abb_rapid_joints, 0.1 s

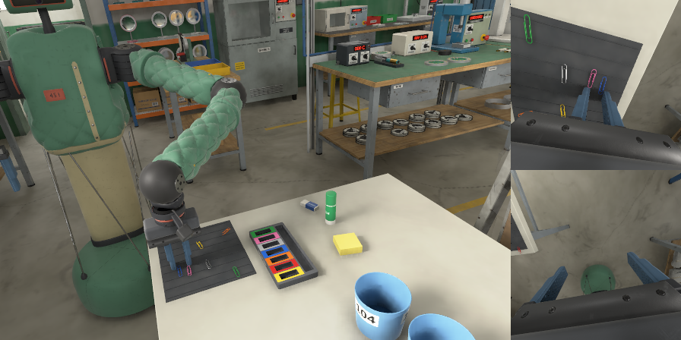R joints 95 39 -85 97 94 -98 58, 816 -157 228, 0 0 -100, 0 -100 0, 110. L joints 81 30 -85 71 82 -87 36, 963 175 12, 0 0 -100, -9 -100 0, 24. Torso joints 583. Camera 1589 116 539, -82 34 -46, 42 90 -8
T_ROB_R: MoveAbsJ [95.0,39.2,-84.5,96.9,94.4,-97.9,58.1], vmax, fine, tool0;
T_ROB_R: g_MoveTo 110.0;
T_ROB_L: MoveAbsJ [80.9,29.6,-85.3,71.0,82.3,-87.2,36.2], vmax, fine, tool0;
T_ROB_L: g_MoveTo 23.5;
Set_torso [582.9];

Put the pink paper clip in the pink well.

T_ROB_L: MoveAbsJ [81.0,29.6,-85.3,71.0,82.2,-87.1,36.2], vmax, fine, tool0;
